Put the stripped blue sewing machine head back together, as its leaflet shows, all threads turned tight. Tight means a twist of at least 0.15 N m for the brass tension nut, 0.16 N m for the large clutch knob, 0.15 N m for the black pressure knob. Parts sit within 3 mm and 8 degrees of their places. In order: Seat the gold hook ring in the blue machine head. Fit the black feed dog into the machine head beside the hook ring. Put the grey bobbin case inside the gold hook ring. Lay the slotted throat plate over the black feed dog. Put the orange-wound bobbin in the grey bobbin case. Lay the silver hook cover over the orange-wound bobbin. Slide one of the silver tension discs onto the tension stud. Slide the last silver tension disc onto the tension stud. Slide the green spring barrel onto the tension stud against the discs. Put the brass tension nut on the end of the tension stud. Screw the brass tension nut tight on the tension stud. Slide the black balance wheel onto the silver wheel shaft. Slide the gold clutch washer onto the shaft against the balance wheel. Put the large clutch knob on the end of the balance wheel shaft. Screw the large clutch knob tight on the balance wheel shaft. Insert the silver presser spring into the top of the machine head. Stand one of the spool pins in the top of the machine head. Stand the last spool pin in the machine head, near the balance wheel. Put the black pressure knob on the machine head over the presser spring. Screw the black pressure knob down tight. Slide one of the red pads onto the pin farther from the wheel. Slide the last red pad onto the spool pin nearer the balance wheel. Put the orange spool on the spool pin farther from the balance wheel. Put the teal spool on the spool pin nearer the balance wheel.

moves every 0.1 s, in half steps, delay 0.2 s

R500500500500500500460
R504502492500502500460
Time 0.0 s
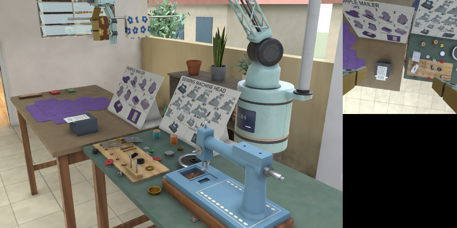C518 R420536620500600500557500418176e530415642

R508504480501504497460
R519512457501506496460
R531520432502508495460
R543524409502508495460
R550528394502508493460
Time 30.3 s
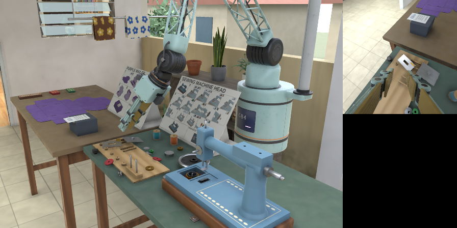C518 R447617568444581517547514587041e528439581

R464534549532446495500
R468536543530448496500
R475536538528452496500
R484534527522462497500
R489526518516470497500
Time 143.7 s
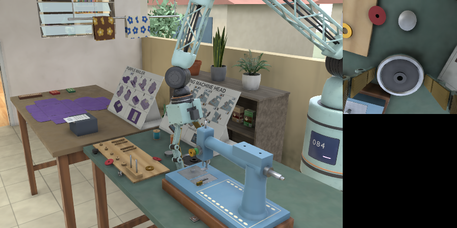C518 R518644536518597481571500570141e547454556

hold
hold
hold
hold
hold
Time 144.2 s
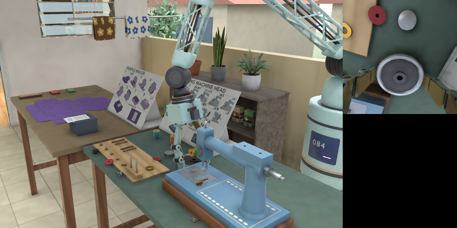C518 R518644536518597481571500570128e547453556

R500498500
R500486500
R500470500
R506440498506500504500
R516412497511500507500
R540396488518502511500
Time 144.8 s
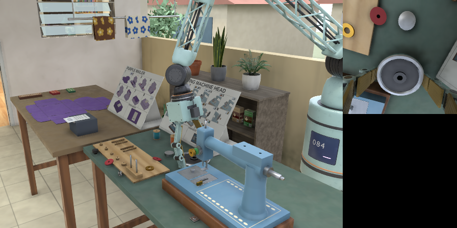C518 R518641536518597481572500570127e549452556

R560396479524502513500
R576402467524502513500
R581406464523500511500
R581412459522500509500
R580418451520502510500
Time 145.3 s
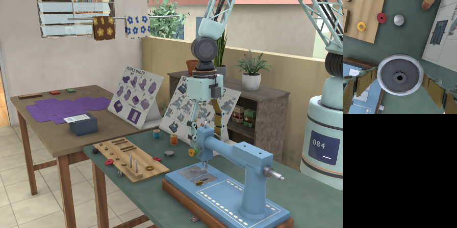C518 R531616531504600498573498568127e574428546

R577426448520502508500
R573434447518502509500
R566442447518502509500
R564448446516502509500
R560452441516502509500
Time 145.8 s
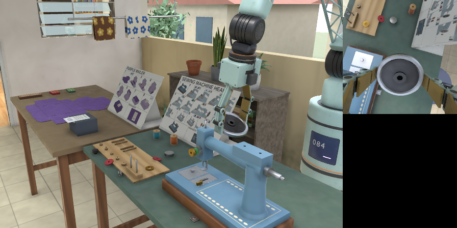C518 R549599519494599514575495566127e605411533

R557458440515502507500
R554462437515500507500
R550466436514500510500
R548468430514502510500
R545472429514502510500
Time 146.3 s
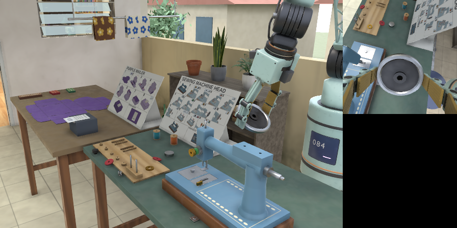C518 R566586503483593531577493564127e623406521

R541476424516502509500
R541480416517502511500
R539484406518502515500
R537490394520502516500
R532496385521500518500
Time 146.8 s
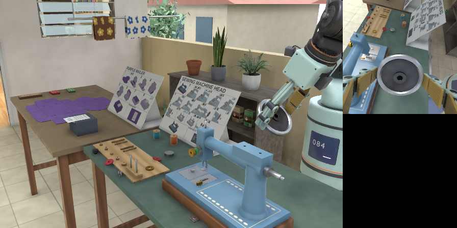C518 R578580483473585545579493561127e634410504

R522506380523500517500
R516514380521500518500
R506522384521500518500
R501524392519498519500
R492528397517498519500
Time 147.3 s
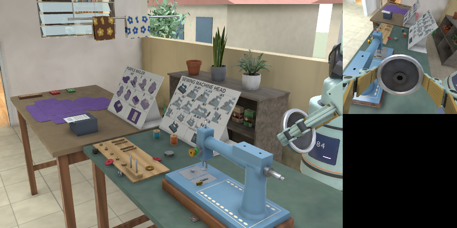C518 R584580455463570561581493558127e641427472

R487532403517498518500
R479536408517498518500
R472538414517496519500
R466540421517496519500
R462542433519496519500
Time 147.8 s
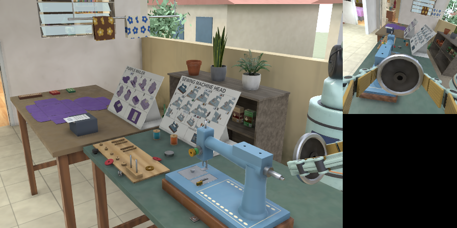C518 R582589425454550573583495555127e642456443

R454542448520496521500
R454532478517494519500
R460518506513494514500
R471504521507494508500
R480498522
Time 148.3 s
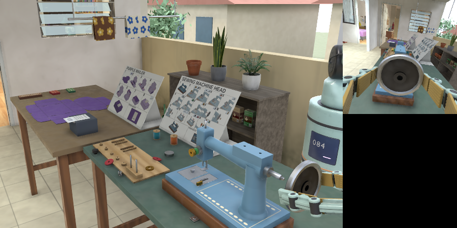C518 R573599412448531580584499555127e638488425

R488496515
hold
hold
hold
hold
